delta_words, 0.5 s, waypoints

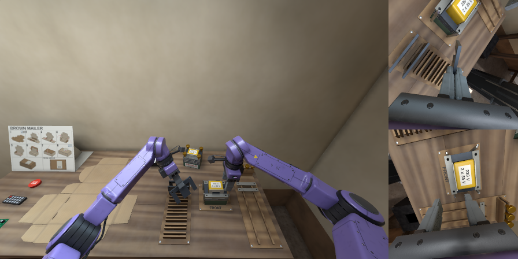R 148 538 369, -5 100 1, 0 -1 100, 47. L -64 542 364, 43 87 -24, 41 -43 -80, 6. Base. Camera 1564, 0 56 83, 100 0 0

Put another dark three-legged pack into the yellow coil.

R left 83 up 5 tipleft 11 L right 22 down 7 tipnear 21 ccw 29 tipright 21 close 6 B500500501
